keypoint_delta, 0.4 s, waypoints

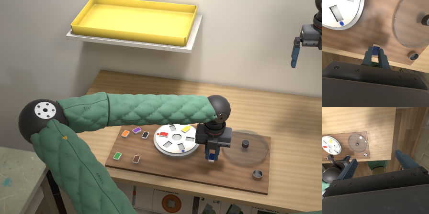R 438 709 965, 0 100 0, 100 0 -7, 110. L 145 1019 880, 0 100 0, 98 0 -19, 18. Camera 1096, -2 67 74, 100 2 0

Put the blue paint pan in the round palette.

R499501501 L415505572495501514504500486
